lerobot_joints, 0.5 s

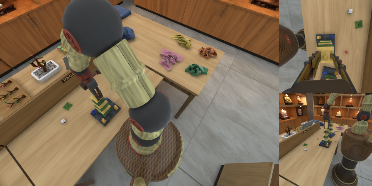R joints 16 0 33 112 0 36 -94, 443 -120 1085, -1 0 -100, 98 -21 -1, 48. Torso joints 358. Base. Camera 5 130 1832, 21 -45 -87, -90 -43 0
{"j1.pos": 16.3, "j2.pos": -0.1, "j3.pos": 33.0, "j4.pos": 111.9, "j5.pos": 0.0, "j6.pos": 35.5, "j7.pos": -94.4, "grip.pos": 36, "t1.pos": 357.5, "forward.pos": 0.0, "left.pos": 0.0, "turn_left.pos": 0.0}

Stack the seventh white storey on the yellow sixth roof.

{"j1.pos": 14.1, "j2.pos": -0.7, "j3.pos": 30.8, "j4.pos": 110.4, "j5.pos": 0.0, "j6.pos": 39.7, "j7.pos": -92.3, "grip.pos": 36, "t1.pos": 357.6, "forward.pos": 0.1, "left.pos": 0.1, "turn_left.pos": 0.0}
